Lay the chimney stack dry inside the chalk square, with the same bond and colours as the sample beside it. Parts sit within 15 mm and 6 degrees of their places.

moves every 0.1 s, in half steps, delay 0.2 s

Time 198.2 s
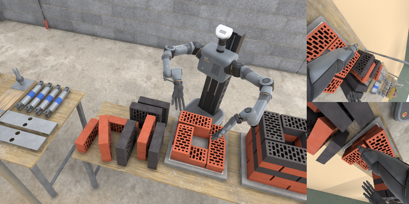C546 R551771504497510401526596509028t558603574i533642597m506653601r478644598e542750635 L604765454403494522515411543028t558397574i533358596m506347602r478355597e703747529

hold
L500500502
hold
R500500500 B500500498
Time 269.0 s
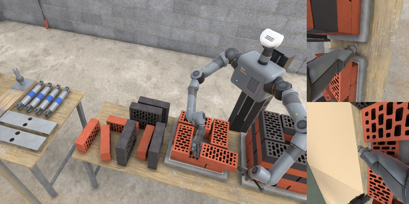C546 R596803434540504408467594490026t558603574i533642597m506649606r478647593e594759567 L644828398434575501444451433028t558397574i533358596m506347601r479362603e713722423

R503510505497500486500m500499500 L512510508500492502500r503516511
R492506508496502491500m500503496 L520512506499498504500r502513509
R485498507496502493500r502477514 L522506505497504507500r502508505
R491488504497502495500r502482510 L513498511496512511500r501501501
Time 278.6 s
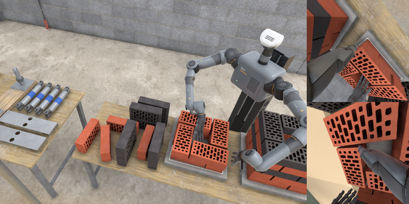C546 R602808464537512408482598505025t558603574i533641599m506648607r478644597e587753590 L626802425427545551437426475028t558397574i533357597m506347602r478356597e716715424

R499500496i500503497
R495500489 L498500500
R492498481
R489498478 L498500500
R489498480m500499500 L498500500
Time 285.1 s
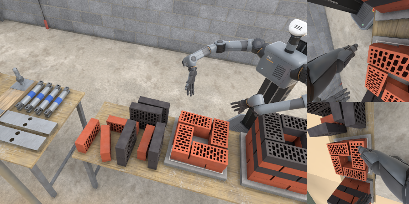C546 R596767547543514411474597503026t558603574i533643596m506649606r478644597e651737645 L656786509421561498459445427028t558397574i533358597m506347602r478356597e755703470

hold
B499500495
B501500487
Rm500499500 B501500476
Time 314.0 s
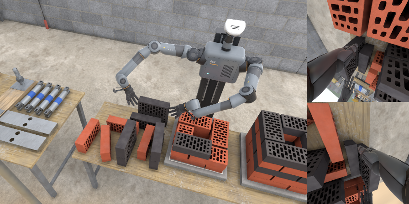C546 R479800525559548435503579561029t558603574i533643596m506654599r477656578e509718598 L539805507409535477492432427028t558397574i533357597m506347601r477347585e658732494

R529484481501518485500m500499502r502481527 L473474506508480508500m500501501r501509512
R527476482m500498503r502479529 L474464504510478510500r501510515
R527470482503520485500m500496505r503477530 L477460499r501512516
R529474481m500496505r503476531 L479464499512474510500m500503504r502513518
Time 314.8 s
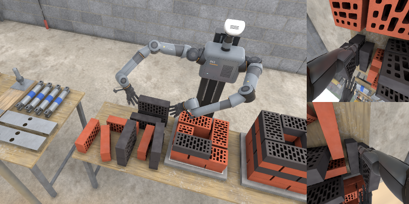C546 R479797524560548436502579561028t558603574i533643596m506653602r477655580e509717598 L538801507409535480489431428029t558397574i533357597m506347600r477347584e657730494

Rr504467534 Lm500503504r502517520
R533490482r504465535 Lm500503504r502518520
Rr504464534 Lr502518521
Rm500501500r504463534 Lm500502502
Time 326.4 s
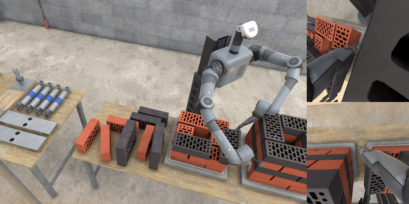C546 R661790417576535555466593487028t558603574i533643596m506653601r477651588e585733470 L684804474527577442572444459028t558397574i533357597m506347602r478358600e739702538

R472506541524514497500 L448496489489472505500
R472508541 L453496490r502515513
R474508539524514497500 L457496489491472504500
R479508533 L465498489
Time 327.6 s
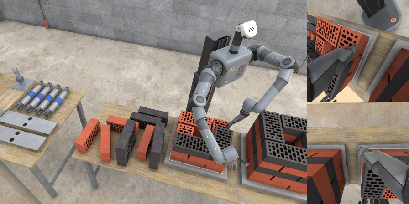C546 R642796418574536557466593485028t558603574i533643596m506653601r480631609e576734473 L669809482530576442572443462028t558397574i533357597m506347602r480369610e725699532

R501432496r501489506 L504434518500502498500r499491492
R502414498503506497500r500497501 L507416505498502498500r499491491
R499406494503508495500r499510494e488460501 L510408492497506495500r499493493
R493410487501510494500r498522486 L517408476496510491500r499495495
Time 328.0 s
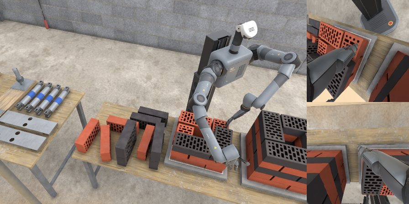C546 R643784416576535555467593486028t558603574i533643596m506653601r481615619e575730473 L670797486530575441571441461028t558397574i533357597m506347602r479361602e728690537

R492418481499514494500r498521485 L525410464493516489500
R493424477496518493500r499514489 L533414454489520486500
R494428475496520491500r499509491 L537418447486524485500
R497430476496520491500r499506494 L539420444486526483500r500500499
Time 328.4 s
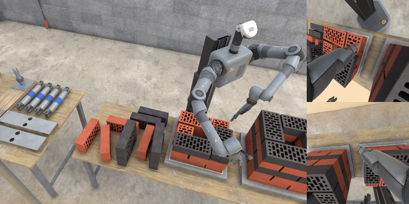C546 R642765412582532546470595488028t558603574i533643596m506653601r479638603e572723474 L675777478528569434561434456028t558397574i533357597m506347601r478355597e733683543

R496430474496522491500 L539420444486526483500
R494432475494522493500r500502498 L537422445484526485500r500500499
R495436479494522493500 L536424443484526485500
R496442480494522491500 L536430443482528484500
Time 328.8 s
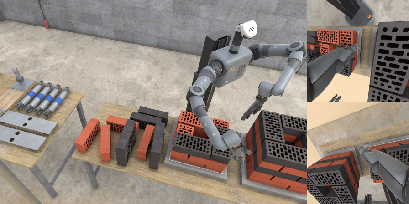C546 R641748405591528529474596489028t558603574i533643596m506653601r478644597e569718476 L684757464520557420541421454028t558397574i533357597m506347602r478356596e736680548

R498450480494522491500 L534440443482528484500r500500501
R496466480492522492500 L534454443482528485500
R498478482492522492500 L532468442480530486500
R498488484492524494500 L530478444480530486500
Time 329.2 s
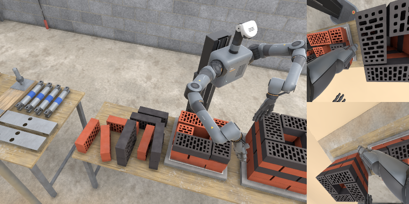C546 R640739400596524514478597488028t558603574i533643596m506653601r478644597e565715479 L690746452509546412523413457028t558397574i533357597m506347602r478355597e739681549

R501492485492524494500 L531482446481530488500e512518499
R501494487492522494500 L529486448481530490500
R502494489492522494500 L527486449479528488500
R502496489493522495500 L526488451479528490500
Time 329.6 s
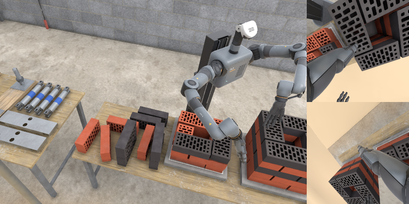C546 R640737396598519496480597486028t558603574i533643596m506653601r478644597e561713483 L696741440491533406506406466028t558397574i533357597m506347602r478356597e742686549

R504498491493520497500 L523490456482526492500
R505498495493516497500 L519492465486520493500
R503496497495512497500 L513494475488516494500
R500498498498508498500 L507496486493510497500
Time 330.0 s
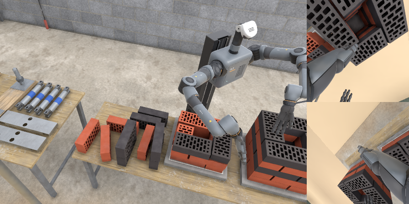C546 R641736394597516480481597483028t558603574i533643596m506653601r478644597e557711487 L701739430475522406494402479028t558397574i533357597m506347601r478356597e745693547

L503498495498504498500
hold
hold
hold
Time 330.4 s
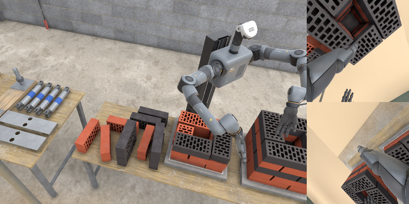C546 R641736393596515476481597483028t558603574i533643596m506653601r478644597e557710487 L701738428471520406492402482028t558397574i533357597m506347601r478356597e746695547

B494500498
B483500496
B472500492
B462500489
R494492510 B453501486
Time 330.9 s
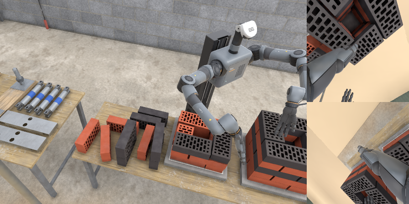C546 R638737396596515476480597483028t558603574i533643596m506653601r478644597e553710493 L699739430470520407492402482028t558397574i533357597m506347602r478356597e742695552

B446501485
B440501485
B436501486
B434501484
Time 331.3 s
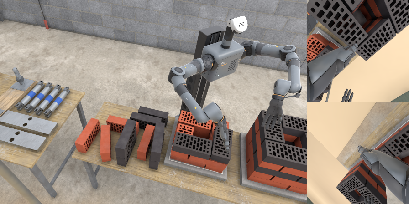C546 R615736418595515472480597484028t558603574i533643596m506653601r478644597e536710517 L677738450466520408491402482028t558397574i533357597m506347602r478356597e728695567

B434501484
B436501484
B440501485
B445501487
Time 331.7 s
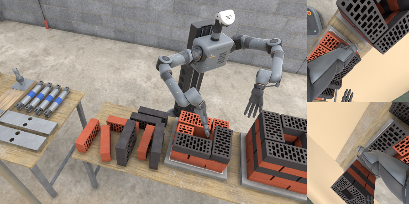C546 R595736442593515467479597485028t558603574i533643596m506653601r478644597e518710547 L658738471462519410490402483028t558397574i533357597m506347602r478356597e712695587

R503502497 B452501489
B461500491
B471500494
B481500496
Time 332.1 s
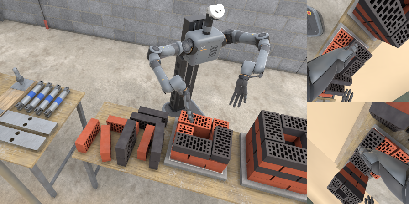C546 R576736464592515463479597485028t558603574i533643596m506653601r478644597e505710570 L641737490458519411490402483028t558397574i533357597m506347602r478356597e701695603

B492500496
B499500493
B501500483
B501500469
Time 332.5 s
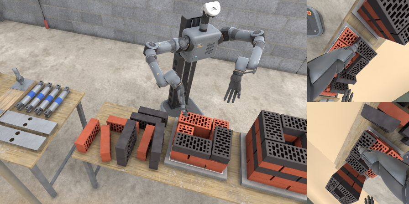C546 R571736470591515462478597486028t558603574i533643596m506653601r478644597e502710576 L636738496457519412489402484028t558397574i533357597m506347601r478356597e698695606

R493498504 L494498501 B500500456
L490496502 B500500446
B500500438
R498500500 L498500500 B500500432
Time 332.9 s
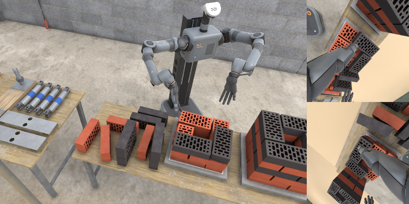C546 R548736475586515452477597489028t558603574i533643596m506653601r478644597e493710588 L616738492447519418488402485028t558397574i533357597m506347602r478356597e691695595

B500500427
B500500424
R498498502 L497498503 B500500423
B500500426
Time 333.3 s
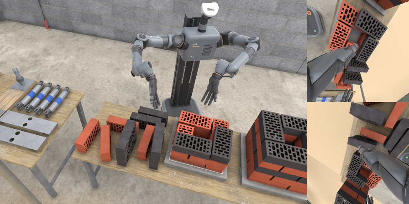C546 R509736490574515434475597494028t558603574i533643596m506653601r478644597e480710613 L579738492430520431485402488028t558397574i533357597m506347602r478356597e674695577

B500500431
L504500499 B500500438
B500500446
R504498499 B500500457
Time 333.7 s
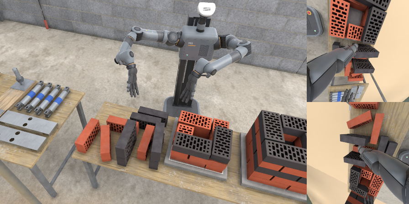C546 R478736511560515421474597499028t558603574i533643596m506653601r478644597e472710640 L547738500418520446482402491028t558397574i533357597m506347602r478356597e654695563

L504500499 B500500468
R503500497 B500500481
R505500497 L506500499
hold
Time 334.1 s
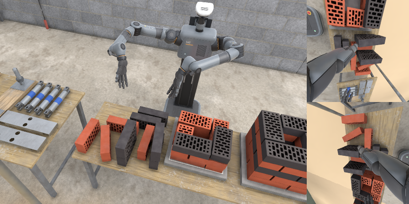C546 R460736528549515414474597502028t558603574i533643596m506653601r478644597e471710654 L527738508412520456481402493028t558397574i533357597m506347602r478356597e644695558

R503498497
hold
hold
hold
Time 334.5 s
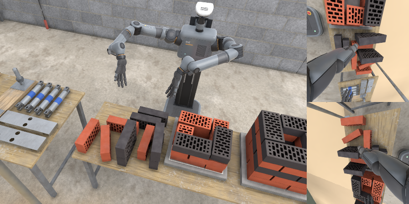C546 R461736527550515414474597502028t558603574i533643596m506653601r478644597e471710653 L528738508412519456482402493028t558397574i533357597m506347601r478356597e645695558

hold
hold
R503512495 L505514493
R504528491 L505530485
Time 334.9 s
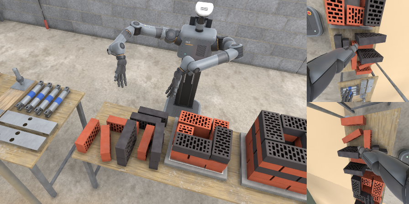C546 R461736527550515414474597502028t558603574i533643596m506653601r478644597e471710653 L528738508412520456482402493028t558397574i533357597m506347601r478356597e645695558

R506550488 L504552481
R506568488 L502568483
R503584493 L504586489
R500594498 L503596495
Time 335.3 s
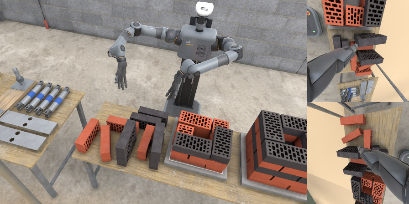C546 R462744526550515414474597502028t558603574i533643596m506653601r478644597e470714652 L529746505412520456481402493028t558397574i533357597m506347602r478356597e644700556

R500600500 L502600500
R500602500 L500602500
R500604500 L500604500
R500602500 L502604500
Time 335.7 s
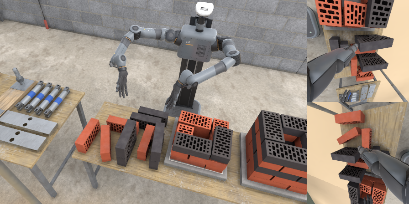C546 R462768525550515415474597502028t558603574i533643596m506653601r478644597e470722650 L529770504412519456482402493028t558397574i533357597m506347601r478356597e642710554

R500602500 L502602500
R500600500 L502600500
R500592500 L500592500
R500582500 L500582500
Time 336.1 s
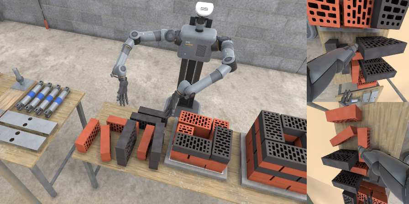C546 R462788525550515415474597502028t558603574i533643596m506653601r478644597e470734647 L529790504412519456482402493028t558397574i533357597m506347601r478356597e638723554

R500566500e509536486 L502566500
R500546500e505520487 L502548502
R500522500e503510495 L502522500
L500506500
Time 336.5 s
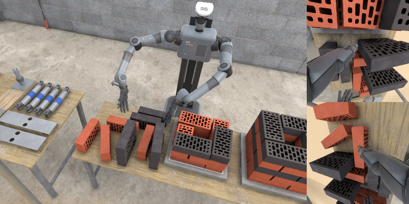C546 R462805525550515415474597502028t558603574i533643596m506653601r478644597e472742644 L529808504412519456482402493028t558397574i533357597m506347602r478356597e636734556

L500498500
hold
hold
hold
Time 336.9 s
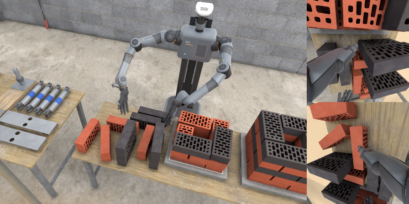C546 R462806525550515415474597502028t558603574i533643596m506653601r478644597e472743644 L529809504412519456482402493028t558397574i533357597m506347601r478356597e635735556

R502500500 L502498500
R502498500
R502498500
hold
hold
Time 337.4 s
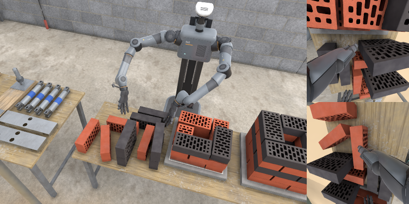C546 R462806525550515414474597502028t558603574i533643596m506653601r478644597e472742644 L529808504412519456482402493028t558397574i533357597m506347601r478356597e636734556

R502510500 L502510500
R502522500 L502522500
R502536500 L500536502
R502544500 L498544502
R504546501 L498544502
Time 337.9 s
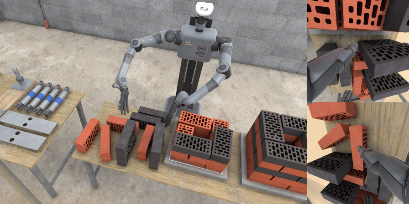C546 R463809525550515415474597502028t558603574i533643596m506653601r478644597e473745643 L529812504412519456482402493028t558397574i533357597m506347602r478356597e635738557

R506540501500502498500 L498538500
R515526495499500494500 L488526503501498504500
R524512488498500490500 L477510505503496505500
R533500484499500486500 L464498506504496509500
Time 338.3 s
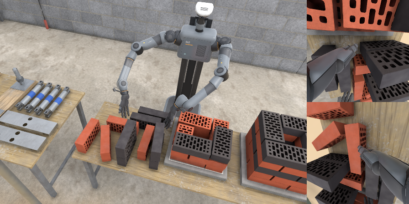C546 R465819524550513414476597501028t558603574i533643596m506653601r478644597e476752641 L528821504412518456483402493028t558397574i533357597m506347601r478356597e632746559

R541494483498498480500 L458490505505496511500
R551494478497498478500 L455488510505494513500r500501501
R559496479499498476500r501495507 L450490515505494515500r501505506
R555496481499500476500i500499501r501492512 L455488518508494517500r501507510
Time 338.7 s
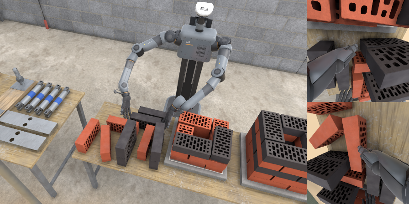C546 R467818522551509414481598499028t558603574i533643596m506653601r477652586e477753640 L523820503412517455486401491028t558397574i533357597m506347601r477349587e628748561

R552494484498502474500i500498502r501489516 L462488521r501510516
R548488485498506472500i500497503r502486521 L465482518509490521500r502514520
R544480484i500497503r502483525 L467474518r502516524
R542476485i500497504r502480529 L469470515511486522500r502518527
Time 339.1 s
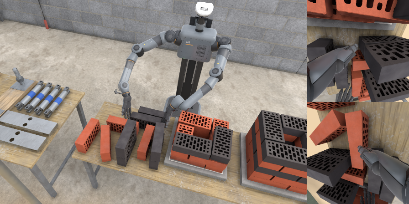C546 R470816520553511416481598501029t558603574i534645594m506653601r476658574e476751639 L520818503412518456484402492028t558397574i533357597m506347601r476343575e626748562

R542472485i500497504r503479531 L472466512r503521530
R540472485r503475534 Lr503524534
Rr503474535 Lr503526536
Ri500497503r503471538 L471478515r503529537
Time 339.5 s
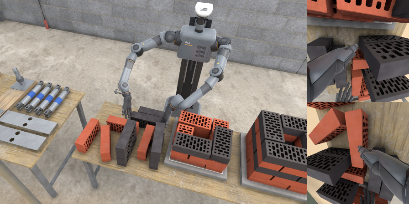C546 R470815520553511416482598501029t558603574i533644595m506653601r476658573e476750640 L520816503412518456484402492028t558397574i533357597m506347601r476342573e627745561

Rr504470539 Lr504531539
R537482483i500497503r504466541 L467478516r504534539
Rr504465540 Lr504535540
Lr504537539
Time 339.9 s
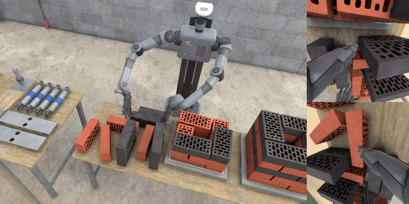C546 R470815520553511416481598501028t558603574i533642597m506653601r477656578e475750640 L521817503412519456483402492028t558397574i533357597m506347601r477343576e627745561

Rr504465537 Lr504536538
Lr504535537
Lr504535536
hold
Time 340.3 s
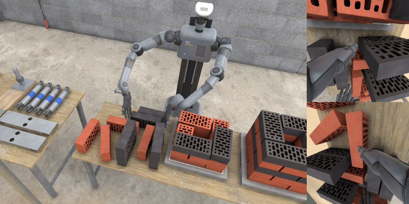C546 R470815520553512416481598502028t558603574i533641598m506653601r477656579e475750639 L521817503412520456482402492028t558397574i533357597m506347601r477345581e627745561

R543478482r504465535 L463474517
R543464482i500500501 L461458517
R545444482i500501500 L461438517
R546420484 L461414517
